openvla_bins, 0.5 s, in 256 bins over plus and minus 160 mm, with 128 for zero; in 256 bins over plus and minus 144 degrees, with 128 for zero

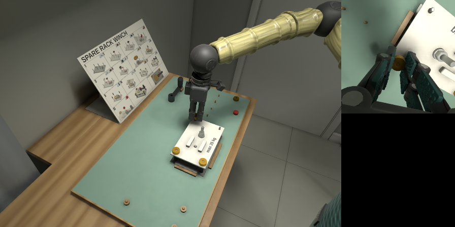R 96 1 870, -2 73 68, -21 67 -72, 20. Camera 701, 2 -72 -69

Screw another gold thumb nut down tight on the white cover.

128 134 134 128 128 128 27
